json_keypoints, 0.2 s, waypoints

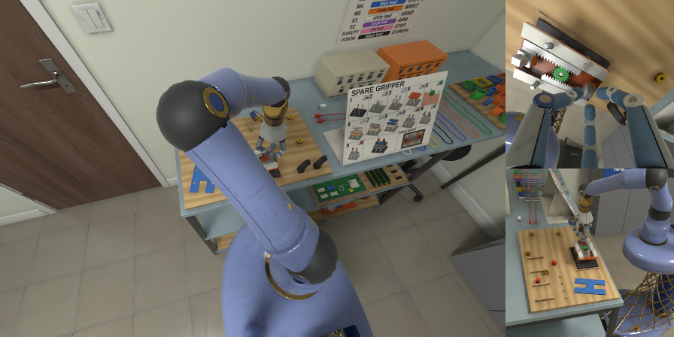R 439 -59 124, -1 -3 -100, 1 -100 3, 24, tips 0 -20 147, 17 10 146, -17 10 146. Base. Head -15 57. Camera 7 132 728, 52 -14 -84, -27 -96 0
{"arm": {"points": [440.2, -55.0, 244.3, 438.3, -36.7, 123.7, 438.8, -80.6, 125.0], "thumb": [0.0, -20.0, 146.9], "index": [17.2, 10.1, 146.4], "middle": [-17.1, 10.3, 146.3]}, "base": [0.0, 0.0, 0.000], "head": [-0.269, 0.999]}

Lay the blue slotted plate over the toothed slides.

{"arm": {"points": [440.3, -55.9, 262.0, 438.1, -37.4, 141.5, 438.5, -81.7, 142.8], "thumb": [0.0, -20.1, 146.9], "index": [17.7, 10.7, 147.2], "middle": [-17.1, 10.4, 146.2]}, "base": [-0.1, 0.0, 0.000]}
